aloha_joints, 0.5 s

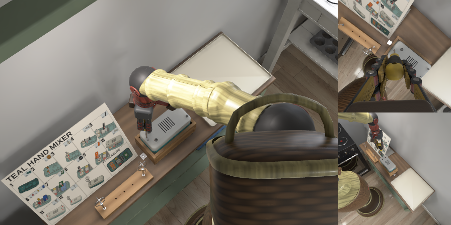R joints -31 -5 28 103 2 51 -32, 440 258 310, 3 4 -100, 88 -47 1, 30. Torso joints 315. Base. Camera -38 339 1439, 39 -13 -91, -33 -94 -1
[-0.549, -0.080, 0.483, 1.797, 0.026, 0.891, -0.550, 0.23, 0.315, 0.000, 0.000, 0.000]

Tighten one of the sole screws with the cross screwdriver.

[-0.551, -0.063, 0.488, 1.792, 0.022, 0.893, -0.525, 0.16, 0.315, 0.000, 0.000, 0.000]
